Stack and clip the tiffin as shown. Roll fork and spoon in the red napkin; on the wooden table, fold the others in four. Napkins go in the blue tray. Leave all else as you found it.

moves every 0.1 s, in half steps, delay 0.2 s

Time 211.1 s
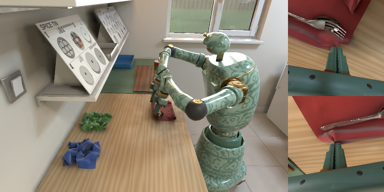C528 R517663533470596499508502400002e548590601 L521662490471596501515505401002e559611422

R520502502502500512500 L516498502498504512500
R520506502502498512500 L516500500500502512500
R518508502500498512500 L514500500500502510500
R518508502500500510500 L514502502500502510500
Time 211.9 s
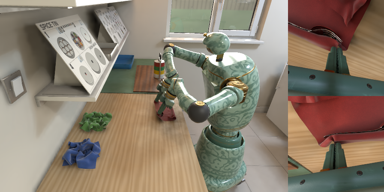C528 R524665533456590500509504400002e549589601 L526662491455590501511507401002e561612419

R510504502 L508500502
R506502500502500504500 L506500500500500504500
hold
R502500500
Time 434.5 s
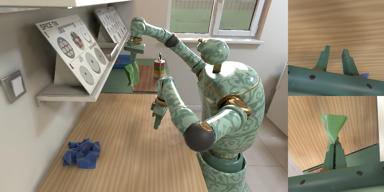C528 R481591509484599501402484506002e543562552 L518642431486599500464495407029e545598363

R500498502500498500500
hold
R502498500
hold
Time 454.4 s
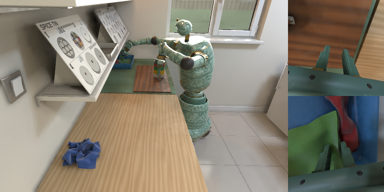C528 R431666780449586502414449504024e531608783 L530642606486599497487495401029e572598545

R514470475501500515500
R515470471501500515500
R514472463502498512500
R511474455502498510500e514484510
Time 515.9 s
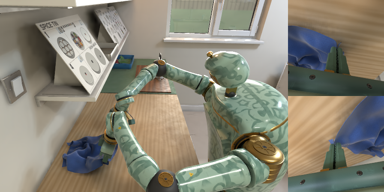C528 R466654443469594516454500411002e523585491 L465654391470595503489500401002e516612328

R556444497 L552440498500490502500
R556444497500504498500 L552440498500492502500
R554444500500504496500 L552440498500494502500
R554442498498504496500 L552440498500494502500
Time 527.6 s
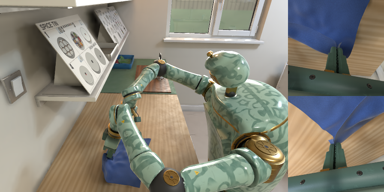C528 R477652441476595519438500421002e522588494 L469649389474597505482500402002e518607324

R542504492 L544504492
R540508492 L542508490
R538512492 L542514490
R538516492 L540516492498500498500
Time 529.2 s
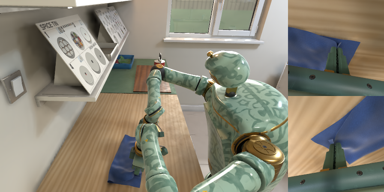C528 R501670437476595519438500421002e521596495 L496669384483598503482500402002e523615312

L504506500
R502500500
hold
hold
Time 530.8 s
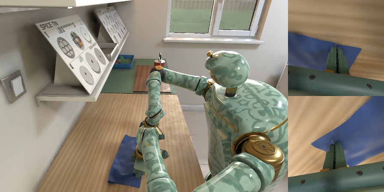C528 R502672437476595519438500422013e520598495 L496672383483598503482500402013e524617312

R506498504500500500505 L500498492500500500506
R504498504 L500498492
R504498506500500500504 L500500492498500500506
R504500506 L500500492
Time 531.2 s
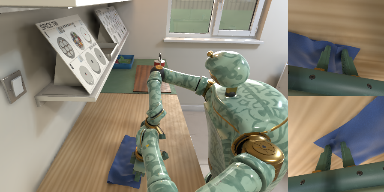C528 R503672438476595519438500422022e521597496 L496672381483599503482500402025e525617310

R504502504500500500505 L498500494500500500506
R504502504 L498502494
R504500504 L500502494
L500502494
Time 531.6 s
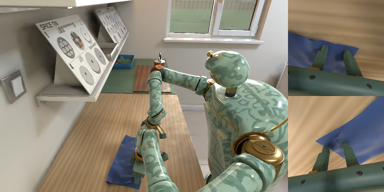C528 R504672439476595519438500422031e521597497 L495672380483599503482500402037e525617309

R500502502
hold
hold
R500498500 L500498500
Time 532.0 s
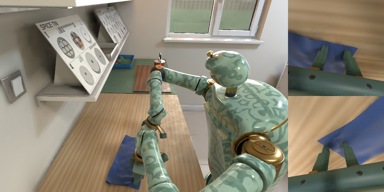C528 R504672440476595519438500422031e521597498 L495672379483599503482500402037e526617309

R500494500 L502494500
R500488500 L502488500
R502480500498500498500 L502482500
R502476500498504498500 L502476500
R498474502498508498500 L502474498
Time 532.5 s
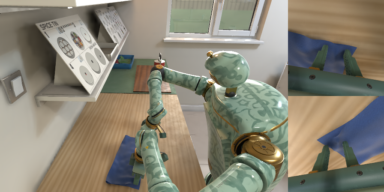C528 R504671440476595519438500422031e522596498 L495670379483599503482500402037e526616309

R494474504496514498500 L502474494
R490476506494520496500 L506476494
R488478509494528496500 L506478492
R486478509494532496500 L506480490500500498500
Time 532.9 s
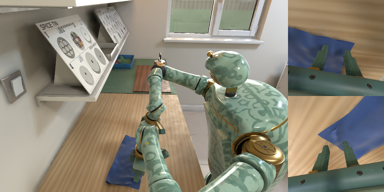C528 R503666440479596518432499427031e523594500 L496665378483599503482500402037e526612308

R484478509494534496500 L506478490
R484478509492534496503 L506478490500500498500
R486478509492534496500 L508480490
R484478509494534494500 L507480488498500498500
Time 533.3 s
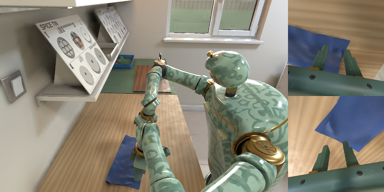C528 R500661442487597518417499445031e523594502 L497661377484599503482500402037e527609306

R484478509494536496500 L507478488
R484480509494534496500 L506480490500500498500
R484484509494534498500 L506482492500500498500
R482486507494534500500 L508486492
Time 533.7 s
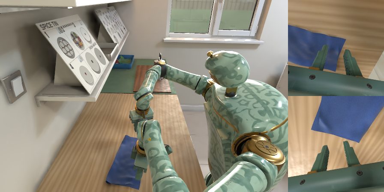C528 R496657444494599515405499468034e524594503 L498657374485599503482500402037e529606304

R480490507494534500500 L508488492
R478492505494534500500 L508490492
R478494505496536502500 L508490492
R480496505496536502500 L508492494
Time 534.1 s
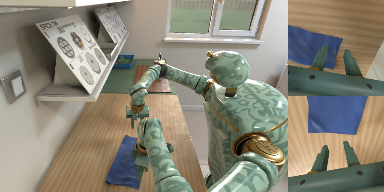C528 R491654445499599511400499496034e524595504 L499654372486599503482500402037e530605303

R480496505496534502500 L508492494
R478494505496536502500 L508490494
R478494505496534502500 L508490492
R478494505496534502503 L508490492
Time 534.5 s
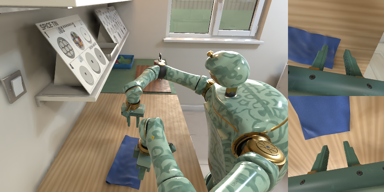C528 R487654446500600509402499519034e524596504 L501652371486599503482500402037e531604301

R478494505496536502500e498516502 L508492494
R478494505496536502500e498518502 L508492494
R478496505494534502500e498510500 L508492494
R478494505496534502500e500506500 L508490494
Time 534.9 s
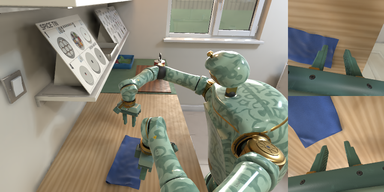C528 R481653448501600506412498547037e523599503 L502650369486599503482500402037e533603300

R478494505496536502500e498506498 L508490492
R478496505496534502500 L508490492
R480496505496530502500 L508492494
R484494503496526502500 L506492496
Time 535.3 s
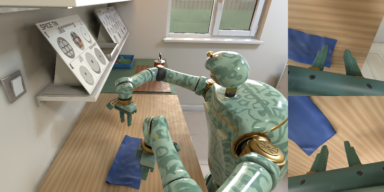C528 R477652448501600502425499566037e523600503 L503649368486599503482500402037e534602298

R490496502498520502500 L504494496
R494498502498512502500 L504496498
hold
R500498500500502500500
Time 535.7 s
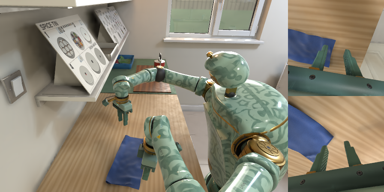C528 R474651449500600500438500578037e522601503 L505648367486599503482500402037e535601298

hold
hold
R500500496500502500500 L500500506
R500502490500508500500 L499504512
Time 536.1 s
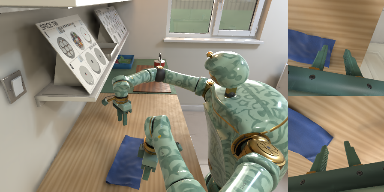C528 R474651449500600500439500579037e522601502 L505647367486599503482500402037e535601298

R501506480500516500500 L497510522
R501508470500522500500 L497512532
R500512462502526498500 L496516540500498500500
R500514458502530498500 L494518546
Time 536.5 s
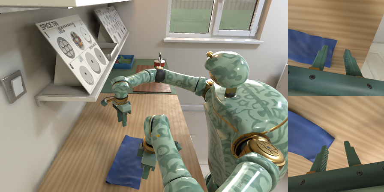C528 R473652446500600500445500584037e521602499 L504649370486599502482500402037e532601301

R498514456500532498500 L494518548500498500500
R498512456500534500500 L494518550
R498512456500534500500 L494518550502498500500
R500514456500532498500 L494520548
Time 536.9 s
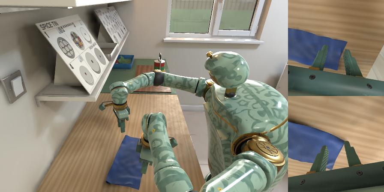C528 R473655437502600500465500594037e518604491 L502653380486599502483499401037e525602310

R500516454500532498500 L496520550e476518543
R500516452500532498500 L496522552500498500500e476518547
R500520446500530498500 L496524552e478516547
R499524444500528498500 L498526552e480518547
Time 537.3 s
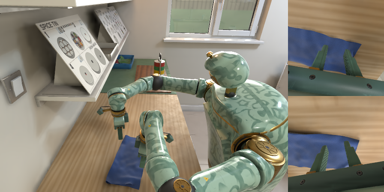C528 R473659426504600500492500600037e517607482 L501658392487599502485500401037e519605320

R499528444500524500500 L500528552
R500528450500520500500 L502530546
R502528460500516500500 L502528534
R503526472500510500500 L501526524
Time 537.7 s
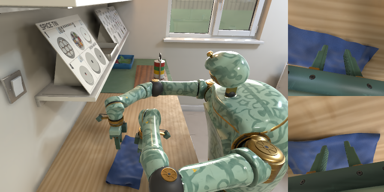C528 R473664416505600500509500600037e516611471 L500663401487599502485500401037e515609330

R501522486 L501520514
R500516494 L502516506
R500510498 L502510502
R502508498 L502506502
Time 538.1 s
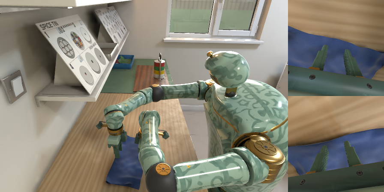C528 R473670411505600499515500599037e516614467 L500669406487599502485500401037e514612333

hold
L500500500
hold
hold
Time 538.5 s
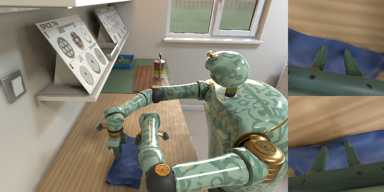C528 R473671411505600499515500599037e516615466 L500670406486599502485500401037e514613334

L502500500
R504504500 L502504500
R506510500 L500510500
R506510500 L500510500
R502506500 L500508500
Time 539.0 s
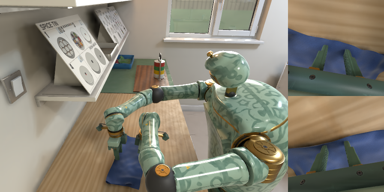C528 R473672410505600499515500599037e516616467 L500671406487599502485500401037e514614334

R502504500 L500506500
R502504500
R500504500
R500506500
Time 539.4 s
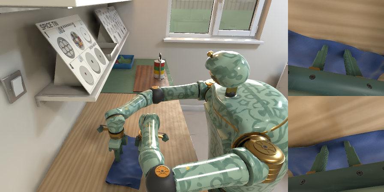C528 R474673410505600499515500599037e516617467 L500672406486599502485500401037e514614334

hold
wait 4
R500504500500500500496 L500504500500500500496
hold
R500506500500500498496
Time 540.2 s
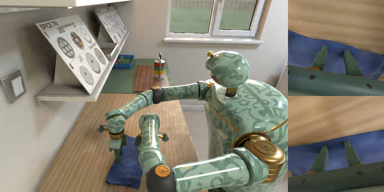C528 R474673410505600499515500599034e516617467 L500672406486599501485499401033e514614334

R500506502500500498497 L500506500502500500497
R500504502
hold
R500506500500500500497 L500504500500500500497
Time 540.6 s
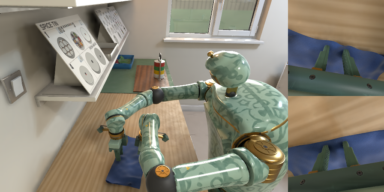C528 R474673410505600499515500599031e516617467 L500672406486599502485500401031e515614334

hold
R500506500500500500496 L500506500500500500497
hold
L502506500500500500497
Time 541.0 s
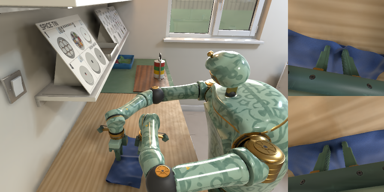C528 R474673410505600499515500599024e516617467 L500672406486599502485499401025e514614334

hold
R500504500500500498496 L500506500502500500497
hold
R500506500500500500497
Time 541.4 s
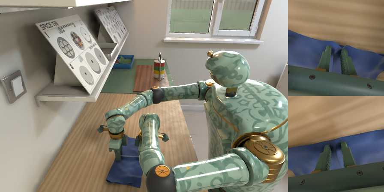C528 R474673410505600499515500599021e516617467 L500672406486599502485500401019e515614334

hold
R500506500500500500497 L502506500500500500496
hold
R502506500500500498496 L500506502500500500496
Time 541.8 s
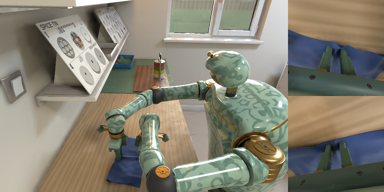C528 R474673410505600500515500599016e516617467 L500672406486599502485500401016e515614333

hold
R500506500500500500497 L502506500500500498497
hold
R500506500500500500497 L500506500500500500497
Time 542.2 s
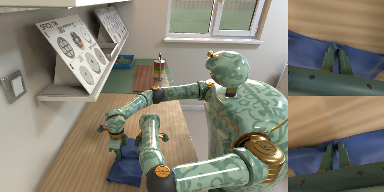C528 R474673410505600500515500599008e516617467 L500672406486599502485500401008e514614334

hold
R500504500500500498504 L502506500500500500506
R500506500
R500506500500500500495 L502506498500500498495
